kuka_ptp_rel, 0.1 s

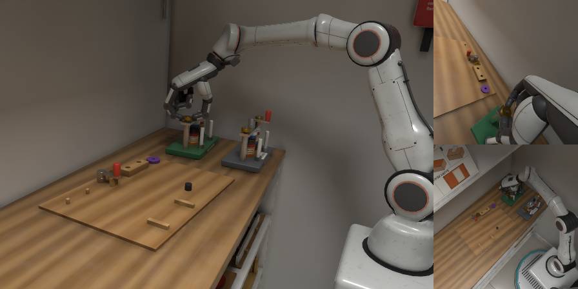R joints 15 22 77 12 69 -79, 718 -55 973, -2 -1 -100, 83 56 -2, 11, tips 24 43 154, 25 88 156, 9 62 94, -14 58 84, -30 58 76. Torso joints 363. Base. Camera 168 930 1276, 39 -87 -31, -90 -43 9

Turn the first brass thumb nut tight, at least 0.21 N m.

PTP_REL {A1 -1.13, A2 -1.95, A3 2.74, A4 -2.46, A5 -5.13, A6 10.30}
GRIP(0.0)
